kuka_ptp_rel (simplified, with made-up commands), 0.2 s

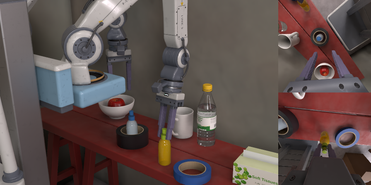R joints 32 40 139 -32 15 -1, 456 -334 601, -25 0 -97, 0 -100 0, 21. L joints -52 28 122 0 30 110, 500 -100 696, 0 0 -100, -84 54 0, 50. Torso joints 501. Camera -406 -1051 1134, 68 65 -33, 68 -73 -4

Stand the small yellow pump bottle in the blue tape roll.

R: PTP_REL {A1 0.20, A2 -1.26, A3 0.18, A4 1.82, A5 0.92, A6 -2.09}
R: GRIP(16.0)
